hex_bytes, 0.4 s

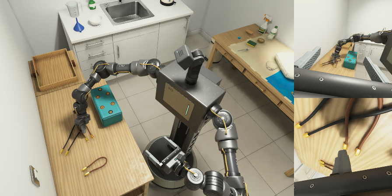R -402 1358 751, 3 88 -47, 46 40 79, 0. L 80 875 417, -69 7 72, 72 19 67, 110. Base. Camera 1428, 3 78 62, 100 -4 0

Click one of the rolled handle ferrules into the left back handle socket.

7F07E27EA7C67FA850BA2800800800800800800000800800800
